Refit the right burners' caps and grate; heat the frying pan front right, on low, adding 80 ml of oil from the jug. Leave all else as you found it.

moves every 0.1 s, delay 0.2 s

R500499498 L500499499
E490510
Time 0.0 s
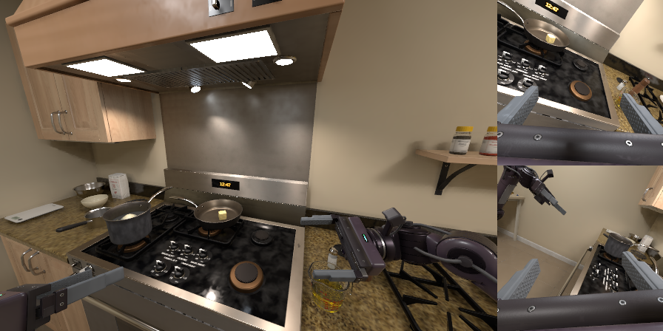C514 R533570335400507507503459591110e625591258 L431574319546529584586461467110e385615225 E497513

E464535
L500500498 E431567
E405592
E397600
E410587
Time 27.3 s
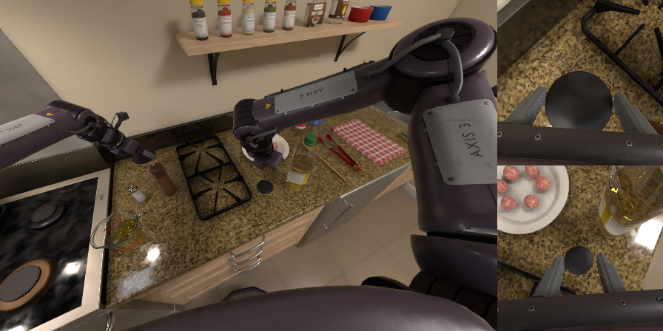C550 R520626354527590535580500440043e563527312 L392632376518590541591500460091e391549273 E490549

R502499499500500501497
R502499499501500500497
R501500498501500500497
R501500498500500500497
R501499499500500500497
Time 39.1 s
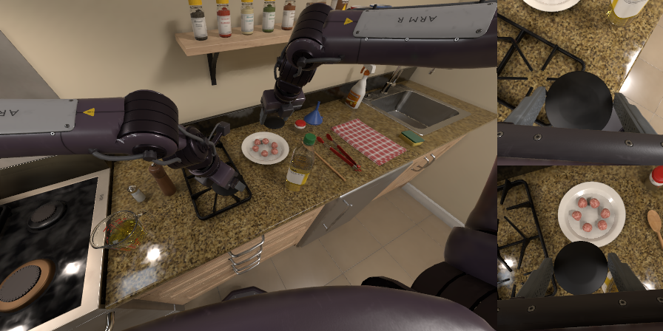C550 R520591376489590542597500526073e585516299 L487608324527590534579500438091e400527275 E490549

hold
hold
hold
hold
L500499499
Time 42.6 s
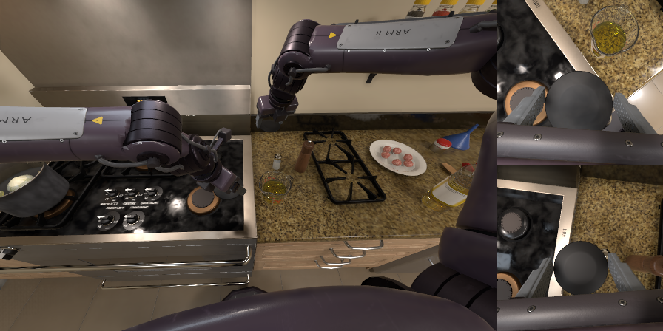C550 R519595378489590542597499526073e588517300 L488610323527590534579500438091e406528278 E490549

B502548532
B502541527
B502532521
B502522514
B501510507
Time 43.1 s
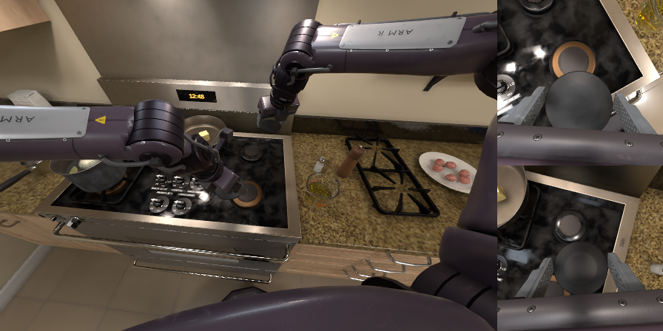C550 R519595378489590542597499526073e587517301 L488610323527590534579500438091e405528278 E490549

hold
hold
hold
hold
hold
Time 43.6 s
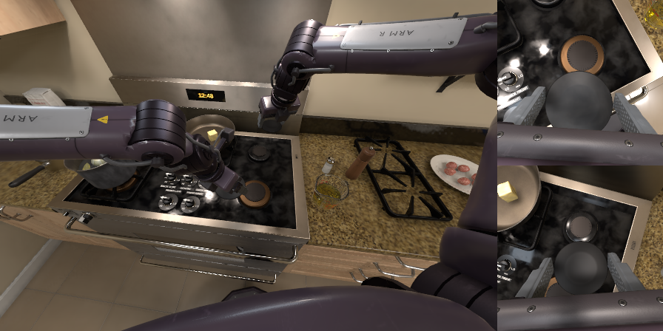C550 R519595378489590542597500526073e583517301 L488610323527590534578500438091e401528277 E490549

hold
hold
hold
hold
R501503498 L501501498
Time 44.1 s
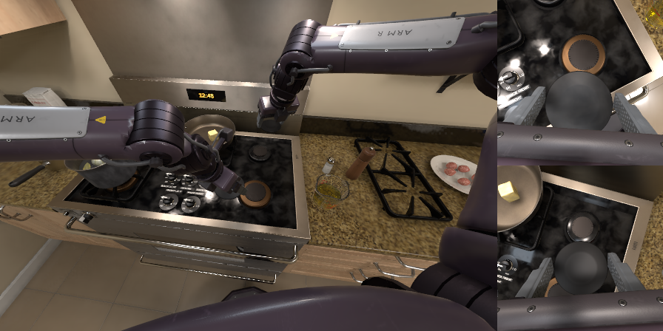C550 R519595378489590542597500526073e584517301 L488610324527590534579500438091e402528277 E490549

R500509498 L499504498
R499520498 L499509498
R500529498 L500513497
R501537497 L500517497
R501541496e503526512 L501519497
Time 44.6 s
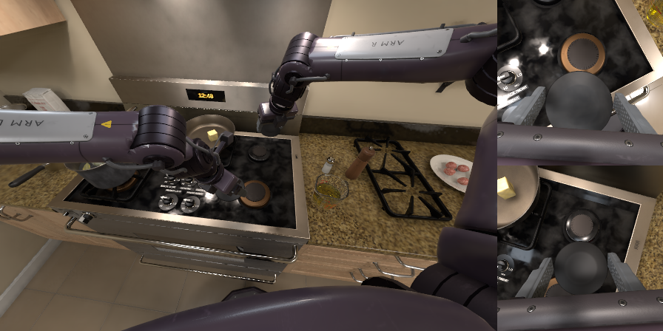C550 R519602378489590542597500526073e583519303 L488613323527590534579500438091e401529278 E490549

R501538496e506533513 L501518497
R501532497e504528510 L501514497
R501521498 L501509497
R500512497 L499506497
R499504497
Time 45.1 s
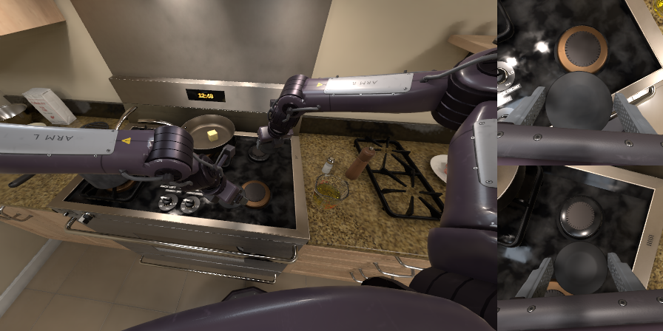C550 R519622377489590542597500526073e585532308 L488623322527590534579500438091e402534280 E490549

L499499498
hold
R500499499
R500500500 L500499500
R499502504 L503502503
R497506510 L508506508
